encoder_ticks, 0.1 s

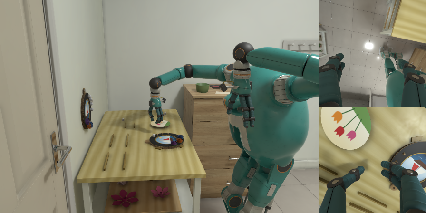R joints 71 73 -65 92 87 -81 -85, 492 -350 83, 0 0 -100, -50 87 0, 38, tips 0 -28 146, 12 26 147, -12 27 146. L joints 98 103 -60 128 -61 99 -38, 307 321 314, -1 0 -100, 0 -100 0, 126, tips 0 75 145, 12 -74 147, -12 -74 147. Torso joints 473. Base. Camera 786 1140 619, -20 -94 -28, -98 21 0
2856,2873,1312,3095,3043,1122,1086,38,0,-28,146,12,26,147,-12,27,146,3161,3214,1361,3501,1354,3171,1615,126,0,75,145,12,-74,147,-12,-74,147,473,0,0,2048

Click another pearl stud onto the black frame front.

2824,2947,1301,3087,3072,1163,1123,38,0,-28,146,12,26,147,-12,27,146,3161,3213,1361,3501,1353,3171,1615,126,0,75,145,12,-74,147,-12,-74,147,473,0,0,2048
